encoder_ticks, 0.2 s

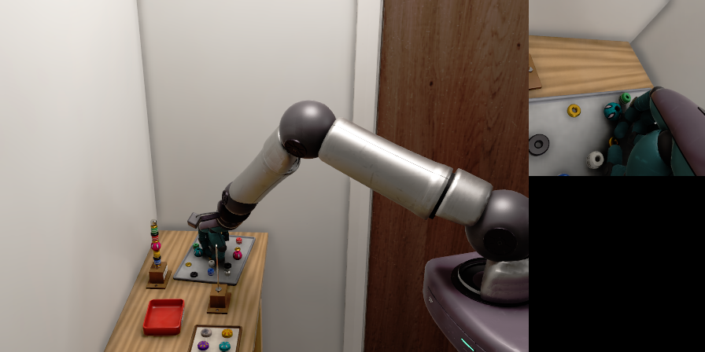R joints 38 70 -28 71 50 11 -16, 440 -556 3, 0 0 -100, 33 -95 0, 2, tips 17 33 107, 18 58 109, 6 43 74, -10 40 66, -22 39 59. Torso joints 769. Base. Camera 654 788 829, -23 -88 -41, -97 26 -2
2480,2841,1729,2858,2612,2172,1867,2,17,33,107,18,58,109,6,43,74,-10,40,66,-22,39,59,769,0,0,2048

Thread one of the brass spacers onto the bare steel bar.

2479,2840,1729,2859,2612,2172,1867,3,17,33,106,18,56,107,6,43,73,-10,40,65,-21,40,59,769,0,0,2048
